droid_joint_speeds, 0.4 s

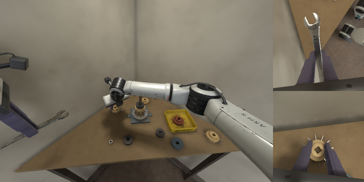R joints 78 6 -89 72 -121 66 46, 596 66 31, 41 20 -89, 43 -90 0, 33. L joints 138 64 -120 120 114 -93 -1, 359 290 221, 0 0 -100, -80 -60 0, 17. Torso joints 328. Base. Camera 154 -12 507, 77 -11 -64, -14 -99 0

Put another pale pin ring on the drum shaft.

[0.26, 0.04, 0.17, 0.14, 0.21, 0.28, -0.03, 1.00, 0.00, 0.00, 0.00, 0.00, 0.00, 0.00, 0.00, 1.00, 0.000, 0.000, 0.000, 0.000]
